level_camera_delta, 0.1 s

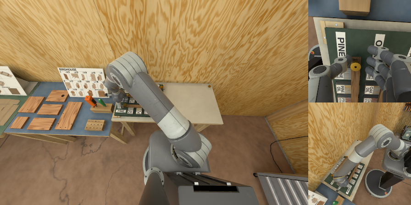R -284 807 457, 0 100 0, 3 0 100, 36, tips 0 -31 176, 30 28 178, 0 28 178, -30 27 178. Base. Camera 879, 0 87 50, 100 0 0

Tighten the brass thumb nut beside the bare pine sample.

R474501490500500500501t500500500i500500500m500500500r500500500 B500500500
